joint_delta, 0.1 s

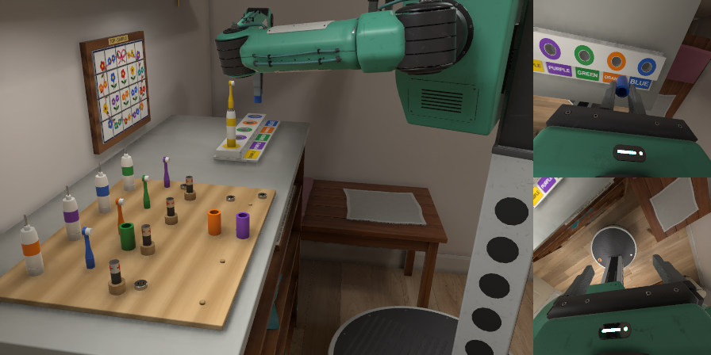R joints 117 45 -75 138 -51 98 -82, 302 -159 336, 0 0 -100, 0 -100 0, 110. L joints 82 5 -78 73 79 -98 88, 635 -62 129, -1 1 -100, 38 -93 -1, 23. Torso joints 646. Base. Camera -154 1152 426, 49 -79 -38, -85 -53 2

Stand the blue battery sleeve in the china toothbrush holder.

R500499500500500499500500 L499434496389482525454494 B500500500
